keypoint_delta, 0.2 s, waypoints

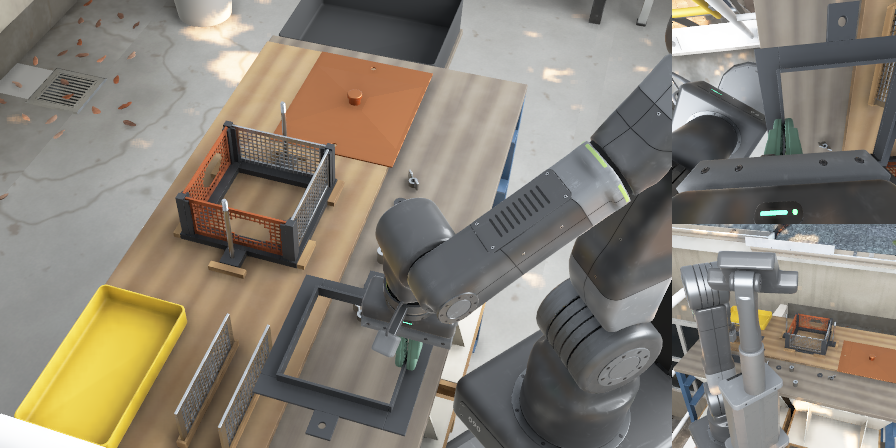R 83 920 624, 0 100 1, -95 0 32, 4. Camera 1894, -1 73 68, 100 1 0

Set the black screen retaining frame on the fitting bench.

R511542471496501499504501496
